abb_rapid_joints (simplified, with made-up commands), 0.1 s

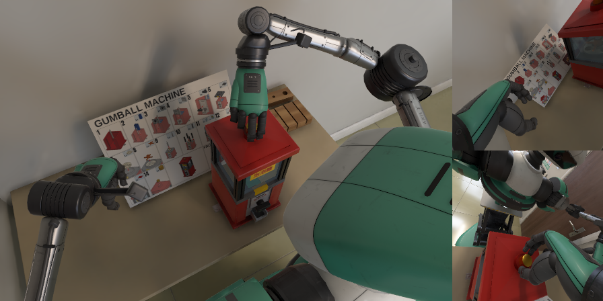R joints 113 27 -80 83 139 -103 -79, 410 -29 356, -1 1 -100, -85 52 1, 31, tips 15 24 124, 24 70 125, 6 70 125, -10 41 66, -21 39 59. L joints 112 92 -78 125 98 -73 10, 430 298 315, 1 0 -100, -90 43 -1, 39, tips 14 -20 124, 24 -74 126, 7 -74 126, -10 -40 66, -21 -39 59. Torso joints 206. Base. Camera 58 255 925, 48 -29 -83, -50 -86 1
T_ROB_R: MoveAbsJ [112.8,26.5,-79.6,83.3,139.0,-102.9,-78.8], v10, fine, tool0;
T_ROB_R: g_MoveTo 31.1;
T_ROB_R: Set_thumb [14.6,23.9,124.0];
T_ROB_R: Set_index [23.9,69.9,125.2];
T_ROB_R: Set_middle [6.1,70.1,125.0];
T_ROB_R: Set_ring [-9.8,40.7,65.9];
T_ROB_R: Set_little [-21.2,39.1,59.2];
T_ROB_L: MoveAbsJ [112.5,91.8,-78.3,125.5,97.5,-73.1,10.1], v10, fine, tool0;
T_ROB_L: g_MoveTo 38.7;
T_ROB_L: Set_thumb [14.4,-20.0,124.1];
T_ROB_L: Set_index [23.8,-73.6,125.9];
T_ROB_L: Set_middle [6.6,-73.8,125.6];
T_ROB_L: Set_ring [-9.9,-40.3,66.2];
T_ROB_L: Set_little [-21.1,-39.0,59.3];
Set_torso [206.1];
Set_base [0.0,0.0,0.0];

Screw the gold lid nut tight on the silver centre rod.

T_ROB_R: MoveAbsJ [112.8,26.4,-79.7,83.2,139.0,-102.9,-78.6], v10, fine, tool0;
T_ROB_R: g_MoveTo 28.8;
T_ROB_R: Set_thumb [14.6,25.9,124.0];
T_ROB_R: Set_index [23.9,67.9,125.2];
T_ROB_R: Set_middle [6.1,68.1,125.0];
T_ROB_R: Set_ring [-9.8,40.8,65.9];
T_ROB_R: Set_little [-20.9,39.0,59.2];
T_ROB_L: g_MoveTo 38.4;
T_ROB_L: Set_thumb [14.5,-19.9,124.1];
T_ROB_L: Set_index [23.7,-74.2,125.8];
T_ROB_L: Set_middle [6.6,-73.8,125.5];
T_ROB_L: Set_ring [-9.9,-40.4,66.4];
T_ROB_L: Set_little [-20.7,-39.0,59.3];
Set_base [0.2,0.0,0.0];
